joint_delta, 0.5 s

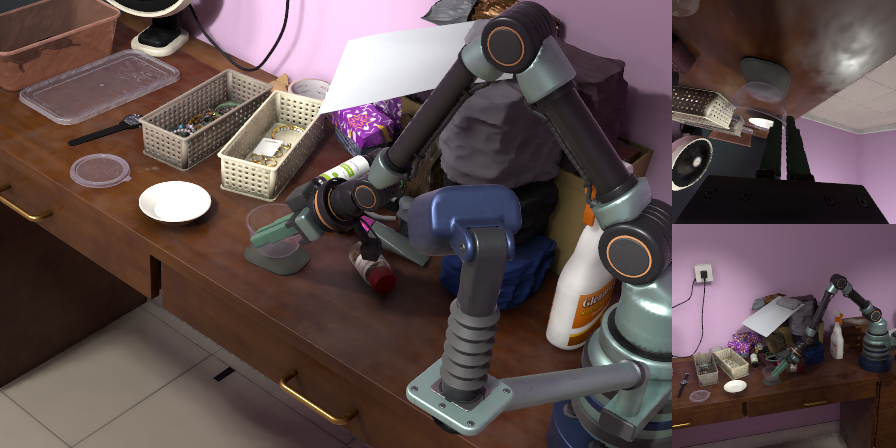R joints -6 40 114 -22 -11, 549 55 812, 74 7 -67, -22 97 -14, 5. Camera -311 1000 1737, 50 -65 -57, -76 -65 7

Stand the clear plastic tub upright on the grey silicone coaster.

R503536487477498495
